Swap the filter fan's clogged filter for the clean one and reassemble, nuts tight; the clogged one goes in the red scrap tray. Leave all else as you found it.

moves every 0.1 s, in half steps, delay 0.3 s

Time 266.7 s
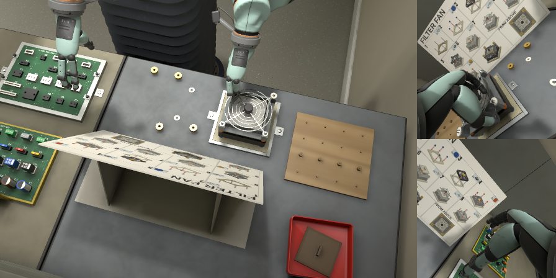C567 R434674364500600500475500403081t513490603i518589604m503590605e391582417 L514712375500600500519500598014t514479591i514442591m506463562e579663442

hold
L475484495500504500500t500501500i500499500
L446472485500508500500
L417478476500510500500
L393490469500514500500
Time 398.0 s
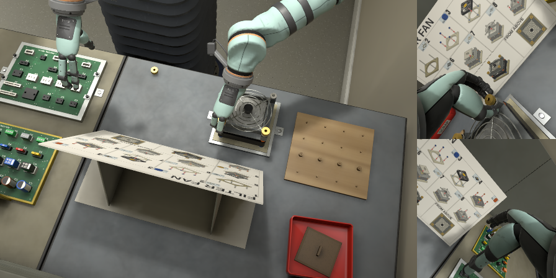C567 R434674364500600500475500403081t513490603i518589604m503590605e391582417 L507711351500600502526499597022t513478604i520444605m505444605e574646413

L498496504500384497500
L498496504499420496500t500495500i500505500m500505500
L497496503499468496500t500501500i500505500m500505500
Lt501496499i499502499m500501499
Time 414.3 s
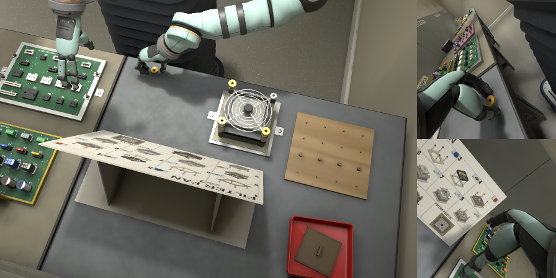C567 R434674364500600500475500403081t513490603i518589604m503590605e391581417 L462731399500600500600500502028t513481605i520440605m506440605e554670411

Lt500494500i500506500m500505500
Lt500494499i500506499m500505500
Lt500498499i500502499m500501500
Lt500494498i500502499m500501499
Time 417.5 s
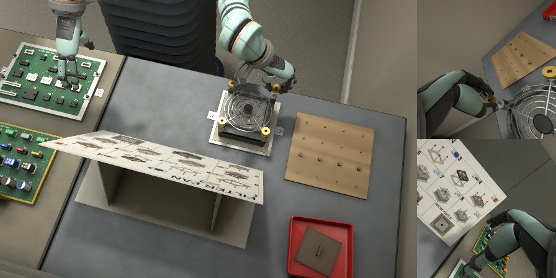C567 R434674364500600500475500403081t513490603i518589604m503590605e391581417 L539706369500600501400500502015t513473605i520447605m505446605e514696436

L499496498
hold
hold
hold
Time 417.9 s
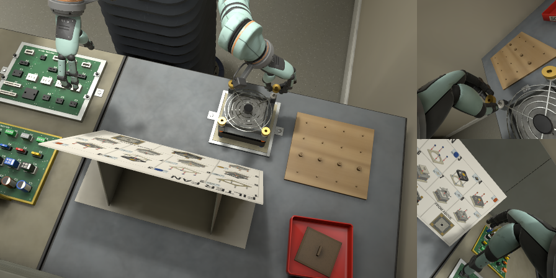C567 R434674364500600500475500403081t513490603i518589604m503590605e391582417 L539706369500600501400500502015t513473605i520447605m505446605e514696436

L497506503
L497516503497500500500
L497514503
L500508503
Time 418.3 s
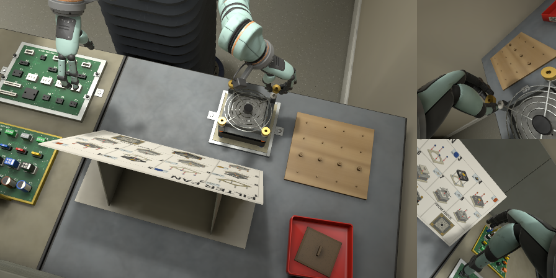C567 R434674364500600500475500403081t513490603i518589604m503590605e391582417 L539706369500600501400500502015t513473605i520447605m505446605e514696436

L500502503
L500500503
L498498501
L498498501
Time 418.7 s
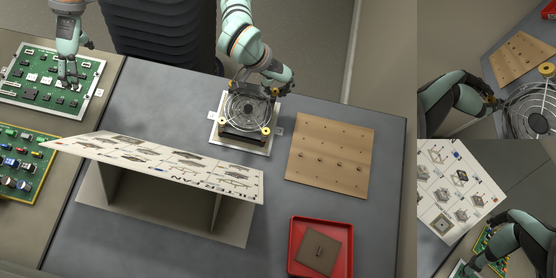C567 R434674364500600500475500403081t513490603i518589604m503590605e391582417 L538709369500600500400500502015t513473605i520447605m505446605e516697438

hold
L497498503
hold
L500498503
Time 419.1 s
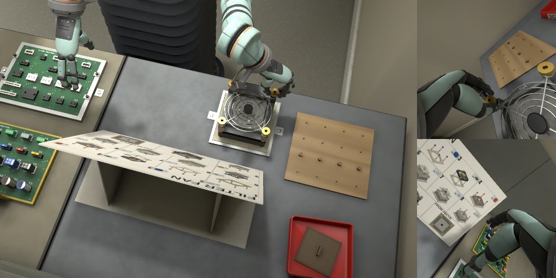C567 R434674364500600500475500403081t513490603i518589604m503590605e391582417 L538710369500600500400500502015t513474605i520447605m505446605e516697438

L500500503
hold
hold
hold
L500498500500550500500t500492498i499504499m501503499
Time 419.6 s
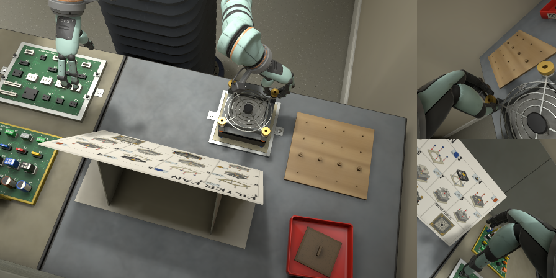C567 R433674364500600500475500403081t513490603i518589604m503590605e391582417 L538710369500600500400500502015t513474605i520447605m505446605e516697438

L500498500499598498500t500491497e670486559
L501498504500616500500m500504499
L502500506501618502500i500502500
L501500504501620502500t498491498
L501500504501620502500
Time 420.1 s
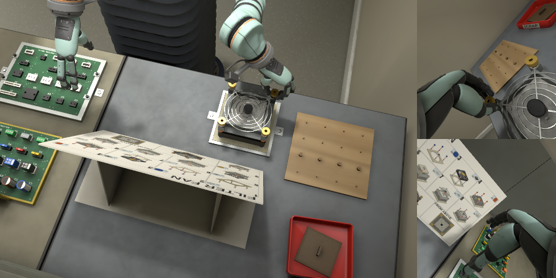C567 R433674364500600500475500403081t513490603i518589604m503590605e391582417 L538710368501600499407501537013t513473605i519449605m506446605e534696444

L500498503501620502500
L500498503501618502500
L500500503500612503500
L500500503500606503500
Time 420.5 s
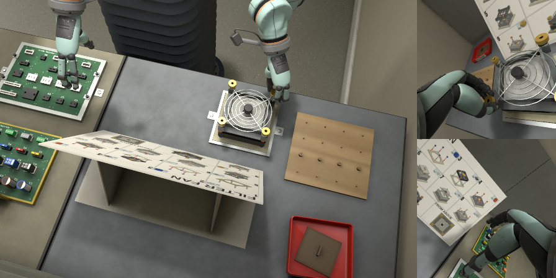C567 R434674364500600500475500403081t513490603i518589604m503590605e391582417 L538711369500600500471500596013t515473605i520449605m505447605e572674453

L502498499498600501500
L505498496498598501500
L502496496498600501500
L499496496498610501500t496492497
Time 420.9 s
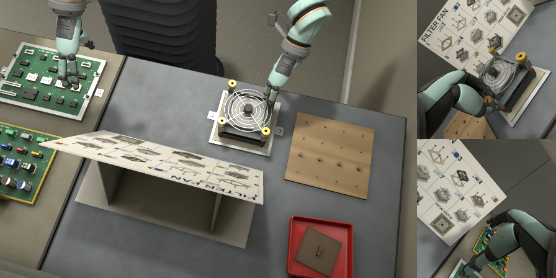C567 R434674364500600500475500403081t513490603i518589604m503590605e391582417 L538711370500600501553499584012t513473605i519450605m505446605e588647448

L497498497500616503500
L497498497501618502500
L495496497500618500500
L493496498500620500500
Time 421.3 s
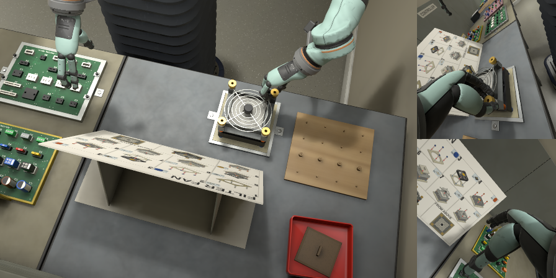C567 R434674364500600500475500403081t513490603i518589604m503590605e391582417 L539711370501600500597499523013t515473605i520449605m505447605e585646437

L493496498500620500500t497495498i500501499m500502499
L493496498499620498500t500499500i500501500m500501500
L494496500499582498500t500501500i500499500m500499500
L496496501502490499500t500501500i500499500m500498500
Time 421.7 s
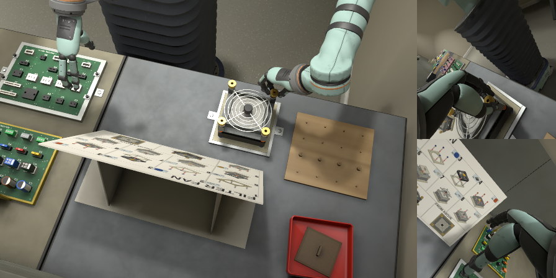C567 R434674364500600500475500403081t513490603i518589604m503590605e391582417 L539711369500600500579501439013t514473604i520449605m505447605e576650419

L498494504500416500500t499502500i499499500m500497500
L500494506500388500500t499502500i499498500m500497500e541506565
L501496504500382500500m500499500
L500496503500382500500
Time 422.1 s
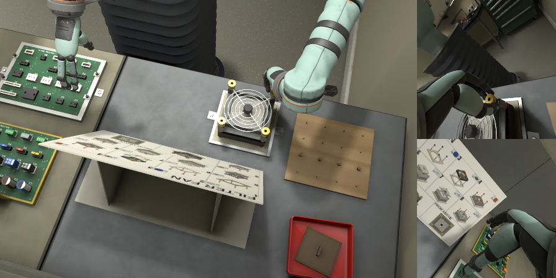C567 R433674364500600500475500403081t513490603i518589604m503590605e391581417 L538711369500600501544500410017t515475605i520447606m505446605e571650412

L498494501497382500500i500498500
L497494503497382500500
L498496501498388501500t499501500i501499500
L500496503498398501500
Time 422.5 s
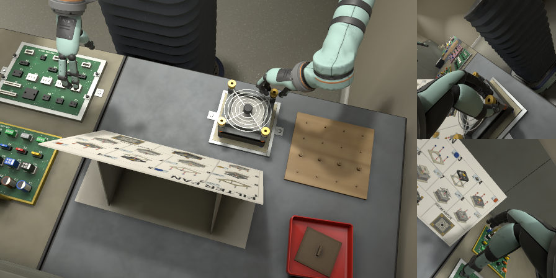C567 R434674364500600500475500403081t513490603i518589604m503590605e391581417 L539710369500600501597500476020t514477605i519445606m505443605e581649427

L498496504497406500500e518460534
L493496504498410501500e503522544
L493496504498408501500e480598564
L500496503497398500500e461624559
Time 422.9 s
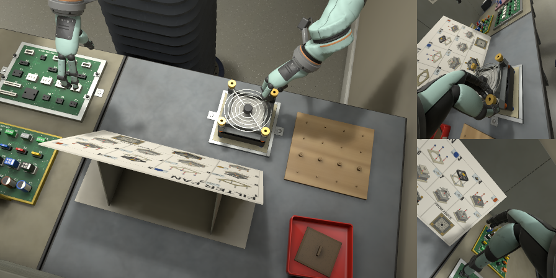C567 R434674364500600500475500403081t513490603i518589604m503590605e391582417 L539710369501600501583499556022t513478605i520444606m505444605e588641442

L503494500499388498500
L500494500499384498500e424622503
L497496500499382498500
L497496500499380498500t500495500i500506500m500504501
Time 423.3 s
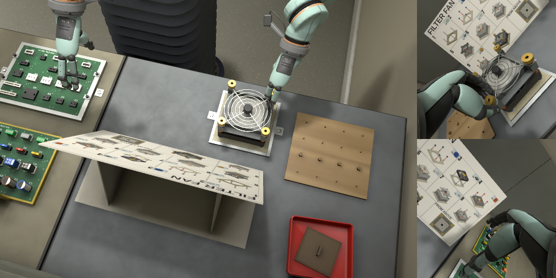C567 R434674364500600500475500403081t513490603i518589604m503590605e391582417 L538710369499600501525499597022t513478605i520444606m505444605e585655453

L497496500500382497500t500494500
L498496501500382497500i500507500m500505500
L497496503500382497500t501499499i500507499m500506499
L493498504503402497500i500507499m500506499
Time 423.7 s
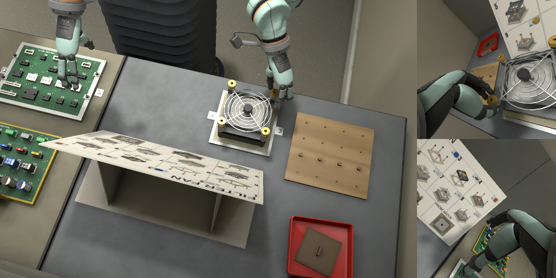C567 R434674364500600500475500403081t513490603i518589604m503590605e391582417 L539710369498600499440499580021t513477605i520445606m505444605e564682450

L490500503506450498500i500501499m500505500
L494500502503486497500t501494499i499503499m500500499
Lt501490498i498505498m500503498
L495498504t501488498
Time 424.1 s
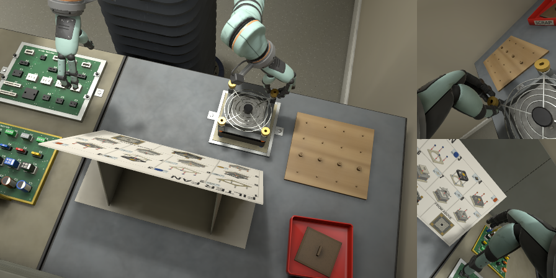C567 R433674364500600500475500403081t513490603i518589604m503590605e391582417 L539710369499600498400499508015t511478605i521451606m505450605e522697439

L496498501502520499500t501486497i498507498m500505498
L497498500502566499500t501485496i498508497m500506497
L496498501502604499500i498509497m500507497
L497500505503618500500
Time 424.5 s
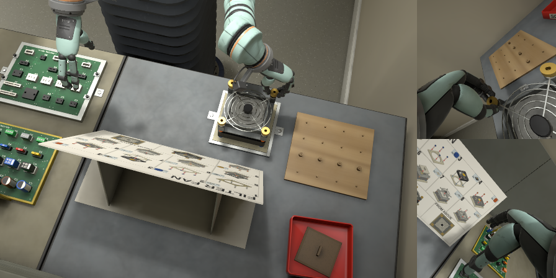C567 R434674364500600500475500403081t513490603i518589604m503590605e391581417 L539710369500600499400500502013t512476605i521451606m505450605e518697438

L497500505503620503500
L497500505503620503500t501486496
L497500505503620500500
L497500505501620502500
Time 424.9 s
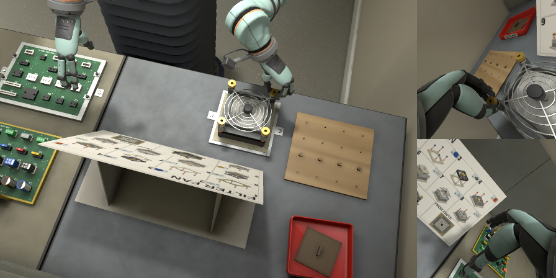C567 R434674364500600500475500403081t513490603i518589604m503590605e391582417 L538710369501600499422502562012t512475605i521451606m506450605e551690448

L497500505501616502500
L497500505500608503500
L497500505500600503500
L501498504500594500500i498507497m499509496
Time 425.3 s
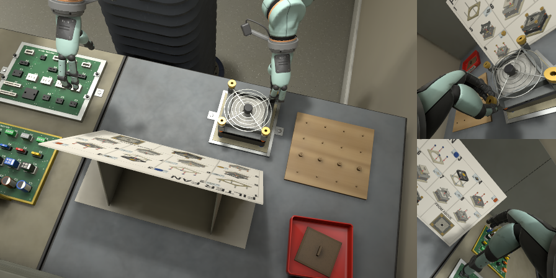C567 R434674364500600500475500403081t513490603i518589604m503590605e391582417 L538710369501600501511499599012t511475604i521451606m506449605e584656452

L503498500500592500500e495488460
L501498502500596500500
L500498503500608503500
L498498501500616503500
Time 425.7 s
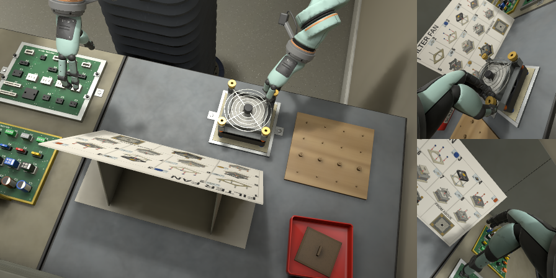C567 R434674364500600500475500403081t513490603i518589604m503590605e391582417 L538710369501600500570499572012t510475604i521452606m505449605e589639443

L497498500501618502500
L497498500500620500500
L496498501500620500500
L496498501500620500500t500492498i499505499m500504499
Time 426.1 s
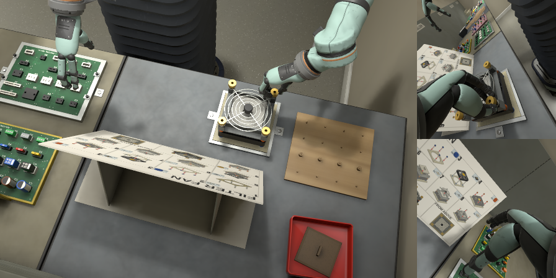C567 R434674364500600500475500403081t513490603i518589604m503590605e391582417 L538710370500600499600500501012t511475605i521452605m505449605e584647433

L497498500500620500500t500498500i500501500m500501500
L497498500500582500500t499500500i500499500m500498500
L496498501502492499500t499501500i500498500m500498500
L497498503500416500500t499502499i499498499m500497500
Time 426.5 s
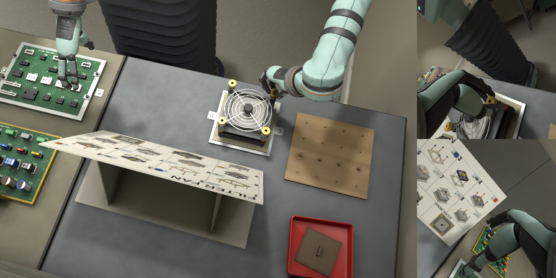C567 R434674364500600500475500403081t513490603i518589604m503590605e391581417 L538710370499600500563500423012t512476605i521451605m505450604e574650416

L498496501498388501500t500502499i499498499m500497500
L500496503500384500500t500503500i500497500m500497500e543500573
L498496504500382500500t500502500
L498496501498382501500t501500500i500496500m500498500
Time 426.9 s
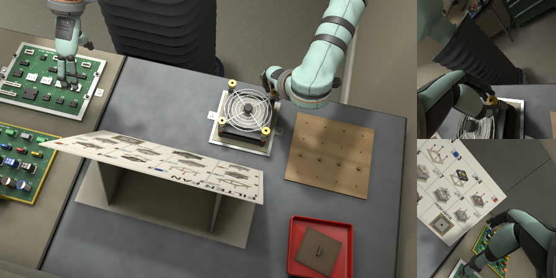C567 R433674364500600500475500403081t513490603i518589604m503590605e391581417 L538710369500600500561500421017t511478605i521449606m505448605e574649415

L497494500497384500500
L498494501497388500500t501498500
L498496501497398500500m501499500
L497496503498406501500e515464527
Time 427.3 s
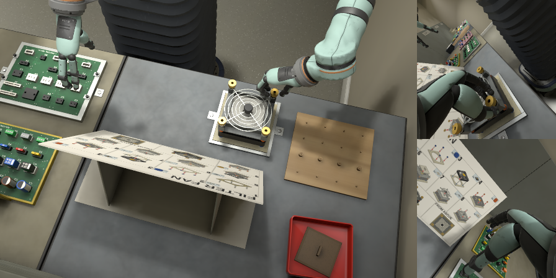C567 R434674364500600500475500403081t513490603i518589604m503590605e391581417 L538711369500600501600500498022t512480604i521446606m505445605e583647432

L493496504498410504500e503528547
L493496504497406503500e481604568
L498496501499398498500e461628559
L503494500499388498500
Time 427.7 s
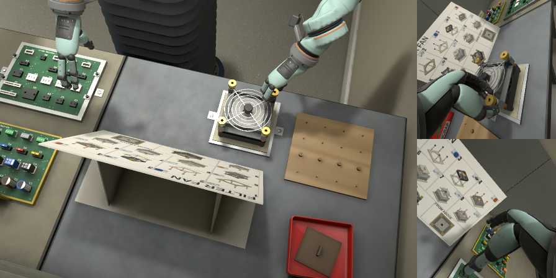C567 R434674364500600500475500403081t513490603i518589604m503590605e391582417 L538711369501600501566499575022t512478604i520443605m506444605e589641445

L500494500497384497500
L497496500497382497500e398628484
L497496500499382498500
L497496500500382497500
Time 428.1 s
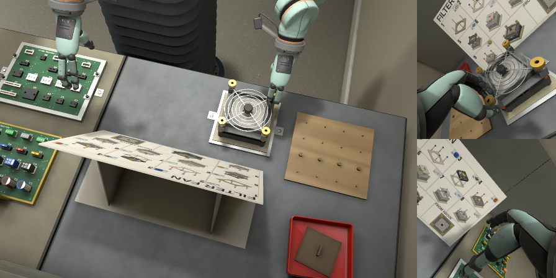C567 R434674364500600500475500403081t513490603i518589604m503590605e391581417 L538710370499600501504499600022t512478604i520443605m506444605e582661453

L497496500500382497500t500495500i500504500m500504500
L497496503502382499500i500505500
L494498505503402497500t501499500m500504500
L491498505505450496500i500505500m500504500
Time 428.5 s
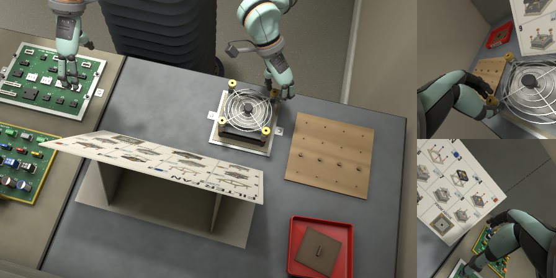C567 R434674364500600500475500403081t513490603i518589604m503590605e391582417 L539710369499600499424500565022t512478604i520443605m506444605e554688448

L494498502503486497500i500505500m500499500
L497498503t500494499i499502499m499502499
Lt501489497i498503498m499504498
L497496503500520500500t501486496i498504498m500505498
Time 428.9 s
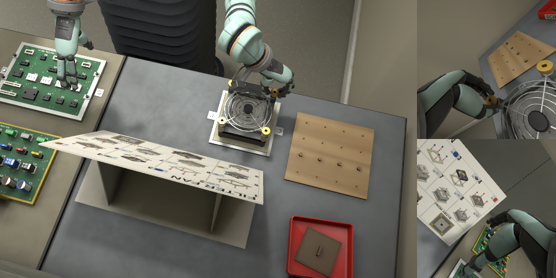C567 R433674364500600500475500403081t513490603i518589604m503590605e391581417 L538710369500600500400500503017t513477605i521447606m506447605e519697439

L497496500500564500500t501489497m500504499e616494536
L498496501500602500500i499506498
L498496504503618500500t501489497i499507498m500506498
L498498504503620500500t500488497
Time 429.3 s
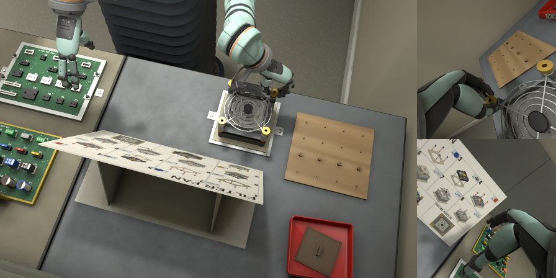C567 R433674364500600500475500403081t513490603i518589604m503590605e391581417 L538710369500600499401500514014t513474604i520448605m505448605e529696442

L498498504501620502500
L495498504501620502500t499487496
L495498504501620502500t499488496
L497498505501616502500
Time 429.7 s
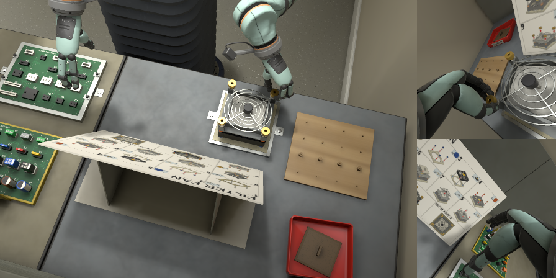C567 R434674364500600500475500403081t513490603i518589604m503590605e391581417 L539710369501600500438501578013t514474604i520448605m505448605e562683449

L497498505500606503500
L495498504500596503500
L500496503501590502500e511416441
L503496500500586500500i500504499m500507497
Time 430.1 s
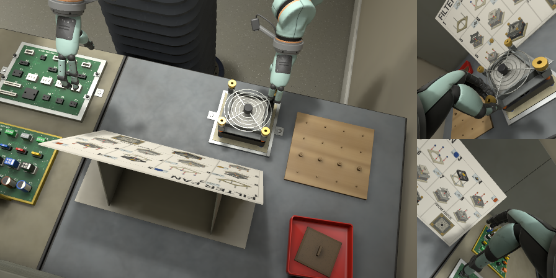C567 R434674364500600500475500403081t513490603i518589604m503590605e391582417 L538711369502600501522499598013t512473604i520448605m505447605e585654451

L500496500498588501500e487534475
L498496501500600503500
L498496501501612502500
L496496501500618500500
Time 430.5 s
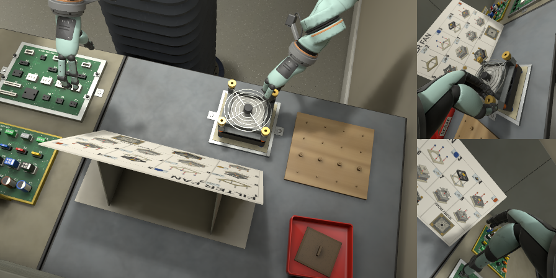C567 R433674364500600500475500403081t513490603i518589604m503590605e391582417 L538711369501600500579499561013t513473604i520449605m505447605e589637441

L496496501500620500500
L496496501500620500500
L494496502500618500500t500491498i499503499m499505498
L494496502500618500500t500497499i500501499m500501499
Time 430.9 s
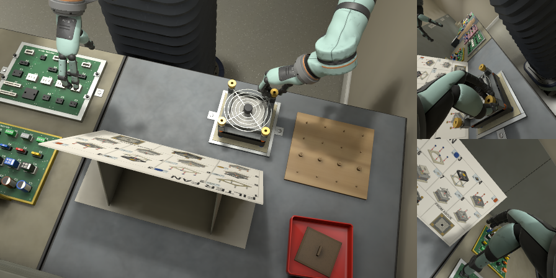C567 R434674364500600500475500403081t513490603i518589604m503590605e391582417 L539711369500600499599500485013t513474604i520450605m506448605e582647430

L496496501502602499500t499500500i500499500m500499500
L496496501502520499500t499500499i500498500m501497500
L495496504500432500500t499501499i500498500m500497500
L498496504500392500500t499502500i500498500m500497500
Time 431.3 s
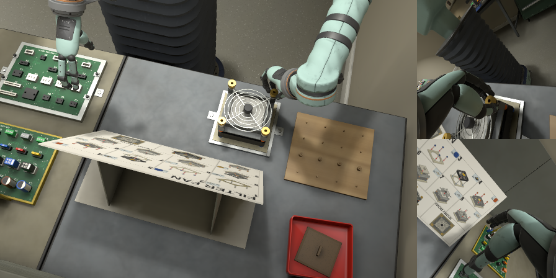C567 R434674364500600500475500403081t513490603i518589604m503590605e391581417 L538711369499600499550500414014t514475604i520450605m505449604e572649413

L501496504500384500500
L500496503497382500500
L498496501497382500500e544488583
L498496501498382501500t500499500i500498500
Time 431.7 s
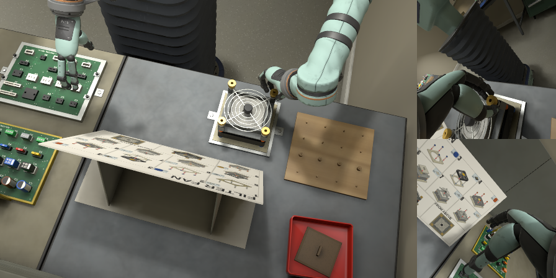C567 R433674364500600500475500403081t513490603i518589604m503590605e391581417 L538711369500600500572500431019t513478604i521447605m505445604e575649417

L498496501498384501500m500500501
L498496501498398501500m500499501
L498496501498410501500t500501500i499499500e518452527
L495496504498416501500t500501500e509484526
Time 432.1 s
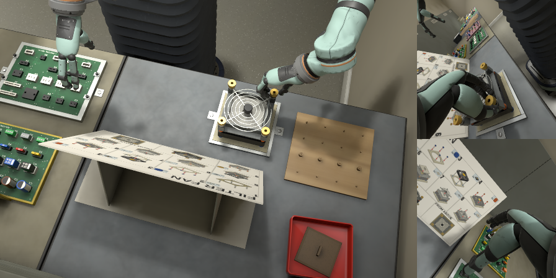C567 R434674364500600500475500403081t513490603i518589604m503590605e391582417 L538711369501600500599499513021t513478604i521446605m505444604e585645435

L491496505498416501500e495562554
L494496502498412501500e479614565
L503494500499400498500
L503496500499388498500e441626526
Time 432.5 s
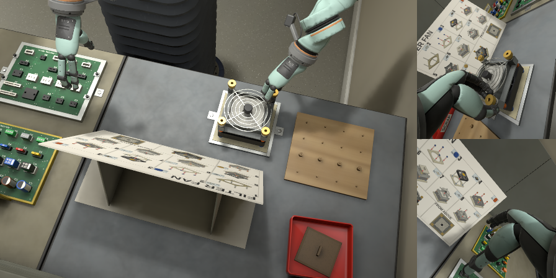C567 R434674364500600500475500403081t513490603i518589604m503590605e391582417 L538711369501600501566499575022t513478604i520444605m505443605e589637442

L500496500497382497500
L498496501500382497500
L497496500500382497500
L497496500500382497500t500499500m500501500e322624462
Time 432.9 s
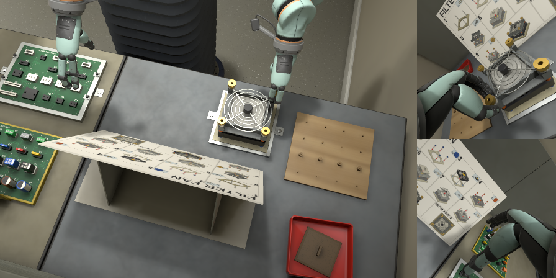C567 R434674364500600500475500403081t513490603i518589604m503590605e391582417 L538711370499600501497499600022t513478604i520444605m505443605e581662453

L497496500500382497500t500495500i500504500m500505500
L497496503500384497500
L492498506503416497500t501499500i500504500m500505500
L491500505505464496500i500505500m500505500
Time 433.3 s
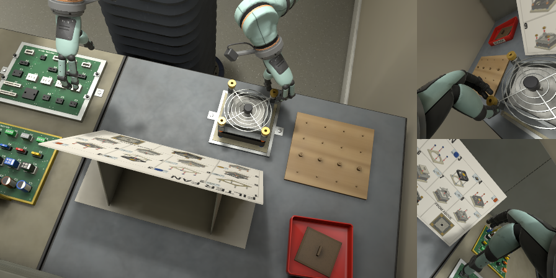C567 R434674364500600500475500403081t513490603i518589604m503590605e391582417 L539710369499600500420499560022t513478604i520444605m505443605e552689447

L495498504503492497500t501497499i500501499m500501499
L497498503t501491498i499503499m500503498
Lt501486496i499505498m499505497
L497496500500532500500t501486496i499506498m499506497
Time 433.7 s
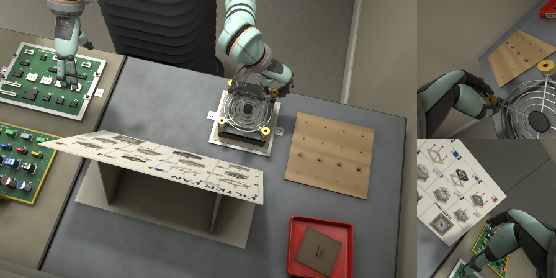C567 R433674364500600500475500403081t513490603i518589604m503590605e391582417 L538710369500600500400500503017t513477605i520447606m506448606e520697438

L499496498500580500500
L498496501500610500500e704452550
L498498504501618502500
L498500504503620500500
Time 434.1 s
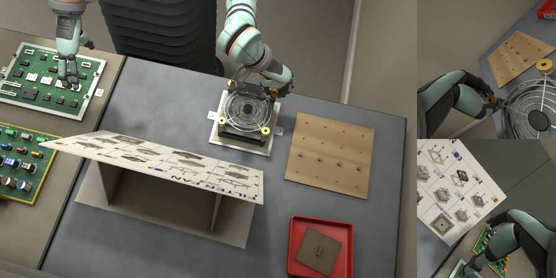C567 R434674364500600500475500403081t513490603i518589604m503590605e391581417 L538710369500600500401500512014t513474604i520448605m505449605e523697440

L497498503501620502500
L494496502503620503500
L494496502501620502500
L495498504500614503500
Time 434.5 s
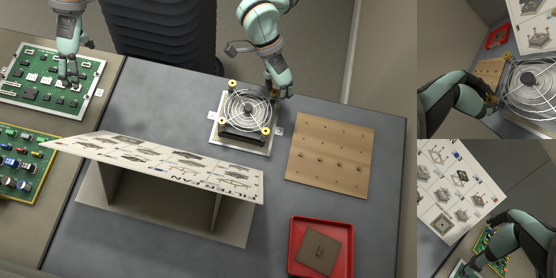C567 R434674364500600500475500403081t513490603i518589604m503590605e391582417 L539711369501600500443501582013t514474604i520448605m504449604e566680450

L495498504500602503500t499488496m501506498
L495498504500592503500
L498496501500586500500e504444452
L500496500500584500500
